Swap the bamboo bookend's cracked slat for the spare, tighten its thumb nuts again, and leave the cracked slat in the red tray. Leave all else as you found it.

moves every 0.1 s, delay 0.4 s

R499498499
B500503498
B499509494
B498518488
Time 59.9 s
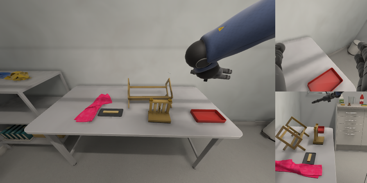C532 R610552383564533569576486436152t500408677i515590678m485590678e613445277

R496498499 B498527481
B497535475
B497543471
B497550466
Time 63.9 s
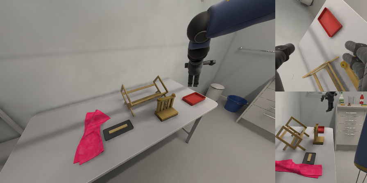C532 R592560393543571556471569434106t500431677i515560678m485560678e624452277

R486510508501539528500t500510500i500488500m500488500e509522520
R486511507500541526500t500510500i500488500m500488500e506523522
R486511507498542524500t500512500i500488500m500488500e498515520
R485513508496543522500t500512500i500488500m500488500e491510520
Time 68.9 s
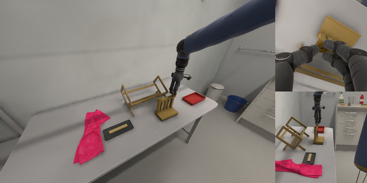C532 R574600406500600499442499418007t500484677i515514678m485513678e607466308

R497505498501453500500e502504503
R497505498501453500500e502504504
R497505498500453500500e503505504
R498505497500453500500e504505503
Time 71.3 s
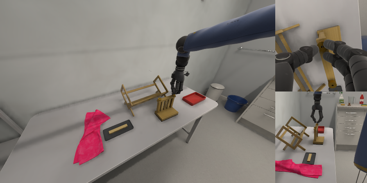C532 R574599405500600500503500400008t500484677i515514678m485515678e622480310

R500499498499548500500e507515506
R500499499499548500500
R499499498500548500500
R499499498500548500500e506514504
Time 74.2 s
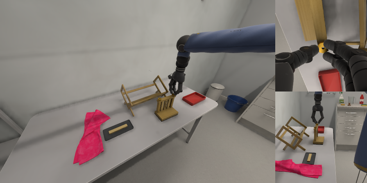C532 R574600404500600500479500598007t500484677i515514677m485514677e634498314

R500504499500452499500i500502502m500502502e492492500
R500504499499455499500m500503502e492493501
R499504499499458499500i500503502e492493501
R499504499500458500500m500504502e495498502
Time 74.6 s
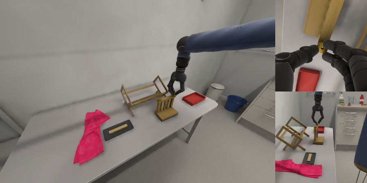C532 R574600405500600501431499572006t500484677i515513677m485513677e631491313

R499504499500454500500i500504502
R499504500500452499500i500505503m500505503
R499504500500451499500m500506503
R498504500500451499500i500505503e487488501
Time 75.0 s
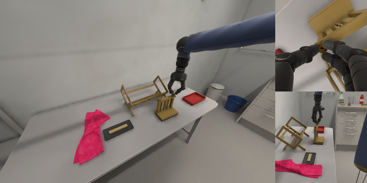C532 R574600405500600500401500513006t500484677i515512677m485512677e627486312

R498504499500450499500i500505503m500507503e485486500
R498505499500449499500i500506503e486488499
R498505499501449500500m500508502e487489499
R498505499501450500500
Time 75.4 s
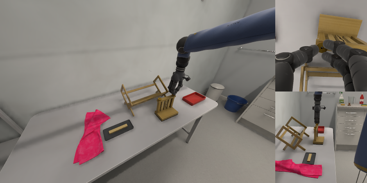C532 R574600406499600500417499444006t500484677i515513678m485512678e624482311

R498505499500450500500m500508502
R497505499500448499500i500506502m500505501
R498504499501448500500m500497499e483487498
R498504498501447500500m500495499e483486497
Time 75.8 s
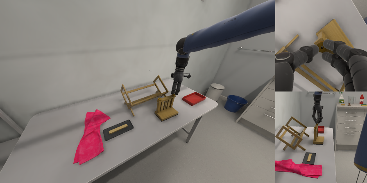C532 R574600406500600500479500402007t500484677i515514678m485513678e617475310

R498504497501447500500i500505503e484488498
R498504498500449501500e484489498
R499504498500451501500e489494499
R499503498500457501500e497499500
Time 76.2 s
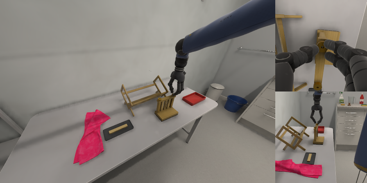C532 R573600406501600499554499416010t500484677i515515677m485518679e609468309

R499498499500476501500i500504503
R499495499500499500500
R499495500501525500500
R499496500501544500500i500497499
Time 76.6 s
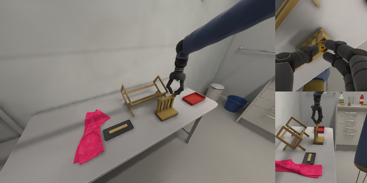C532 R573600405501600500597499476009t500484677i515516678m485515679e601461307

R500498500500551501500i500496498
R499499500500552501500i500496498
R499500500499551500500
R500499500499552500500e514518508
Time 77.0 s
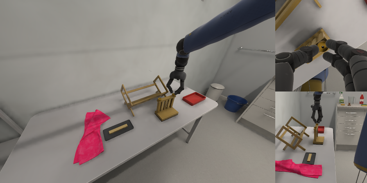C532 R573598405501600500593500463010t500484677i515519681m485515679e603461305

R500499500500552499500
R500498499500550499500
R500499499500549500500e514518507
R500499499500550500500
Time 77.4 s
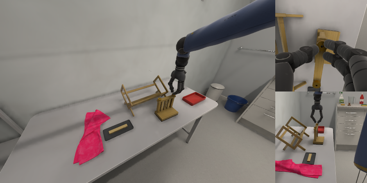C532 R573599405500600500538500408008t500484677i515515679m485515679e613469307

R500499499500550500500
R500499499499550500500e511518506
R500499498499550500500
R499499498500549500500e509516505
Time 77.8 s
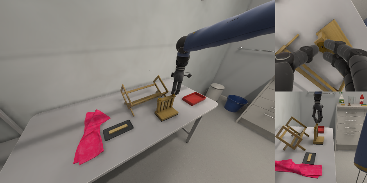C532 R574598405500600500463500407008t500484677i515515679m485515679e619476309

R499500498500548500500
R499499498500547500500
R499499497499547500500e508515505
R498499498499547500500
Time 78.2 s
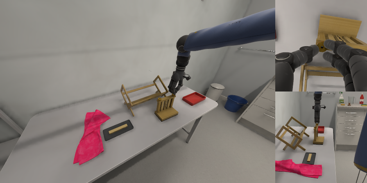C532 R574598405500600500409500459008t500484677i515515679m485515679e625483311

R497499498500548500500e506514505
R498499498500547500500
R498498498500548500500e506514504
R498500498500548500500
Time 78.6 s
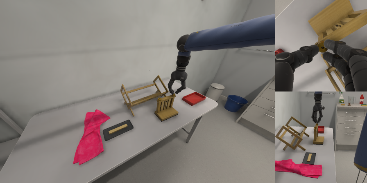C532 R575598404500600500405500531008t500484677i515515679m485515679e629489312

R497499499500543500500e503512505
R498499499500525500500
R498498499500508500500
hold
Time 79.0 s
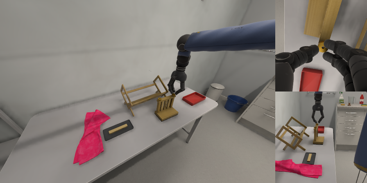C532 R574598404500600500450500586008t500484677i515515679m485515679e632494313

hold
R499505500e498501502
R499510500500496500500e497499502
R499506499500479500500e496496501
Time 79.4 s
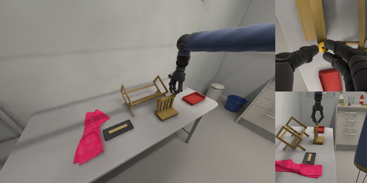C532 R574598404500600500480500598008t500484677i515515679m485515679e634497314

R500505498499461499500e495494500
R500505499499453499500e494493500
R500505499499451500500m500502501e493492500
R500505499499450500500e493492500
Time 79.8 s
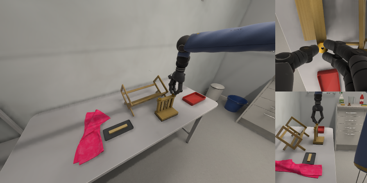C532 R574600404500600500473500596007t500484677i515514678m485513678e633496314

R500505499500451499500i500502501m500503501e492492500
R500505499500451499500m500504502e491491500
R500505499500451499500e490490501
R499504500500450499500i500503502m500505502e489489501
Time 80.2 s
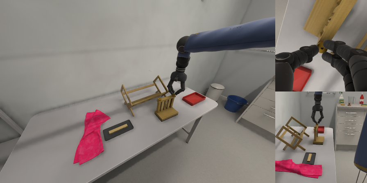C532 R574600405500600500417500556006t500484677i515513677m485512677e630491313

R499504500500450499500e488490501
R499504500500451499500i500503503m500506503e487490500
R498505500500451499500i500503503m500507503e487489500
R498505500500449499500i500504503e487488500
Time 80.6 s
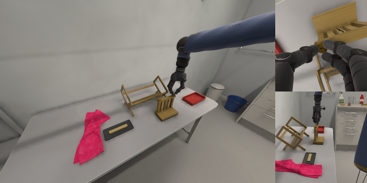C532 R575600405500600500401500485006t500484677i515513677m485512677e627485311

R498505500500448500500m500507503e487488499
R498505499501448500500m500507503e486489499
R498505499501448500500i500504503m500508503e486489498
R497505499501448500500i500504503e485489499
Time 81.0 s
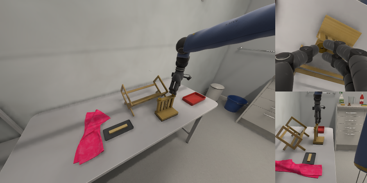C532 R574600406500600500438500422006t500484677i515513677m485513677e621479311

R497505498501449500500e485489499
R497506498501449500500e484489499
R497506497500447500500m500507502
R497506497500447500500
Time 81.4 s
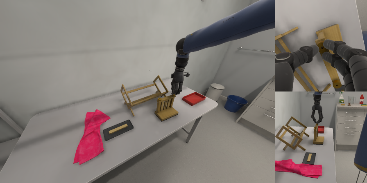C532 R574599406500600499511499401007t500484677i515514678m485513678e613471309

R498506497500448501500i500503502
R498506497500450501500m500498499e497499500
R498503497500460501500m500495498e505503501
R498498498500478501500m500495498
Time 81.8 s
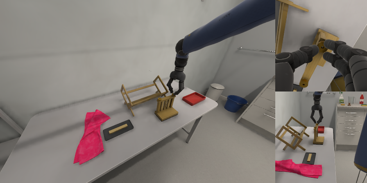C532 R573599406501600499578499437009t500484677i515515678m485517679e605464308

R498495499500502501500m500497499
R499495499500528501500m500498500
R500497500500546501500i500498499
R500499500500551500500i500497498
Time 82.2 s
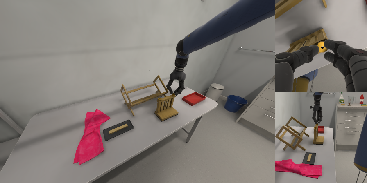C532 R573599405501600500600499497010t500484677i515515679m485517679e600461306

R499499501500551500500
R499498501500550500500e515517508
R500499500499550500500
R500499499499551500500
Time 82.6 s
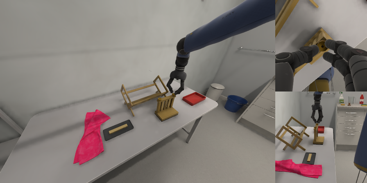C532 R573598405500600500587500451009t500484677i515517680m485515678e606464306

R500499499500551500500e514519507
R500499499500551499500
R500499499500550499500
R500499499500549500500e512517507
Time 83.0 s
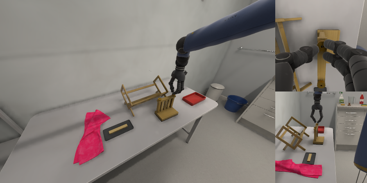C532 R574598405500600500529500404008t500484677i515515678m485515678e614471308

R500499499500548500500
R499499498500548500500
R499500498499548500500e509517506
R500499498499548500500
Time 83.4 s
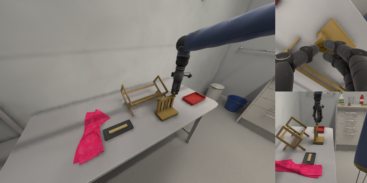C532 R574598405500600500453500412008t500484677i515515678m485515678e621478309

R499499498500548500500e508515505
R499499498500548500500
R498498498500548500500
R498499498500548500500e506515505
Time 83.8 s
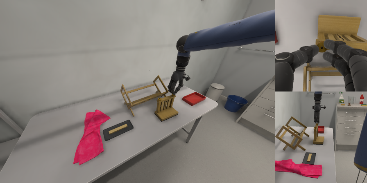C532 R574598405500600500406500467008t500484677i515515678m485515678e626485311

R498500498499548500500
R498499498499548500500e505514505
R498499498500549500500
R497498498500548500500e504512504
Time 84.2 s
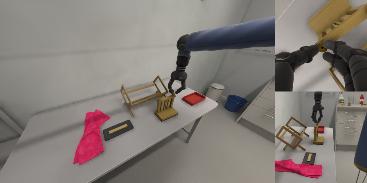C532 R574598404500600500408500539008t500484677i515515678m485515678e630491312

R498499499500533500500
R498499500500513500500
hold
R499498499500500500500
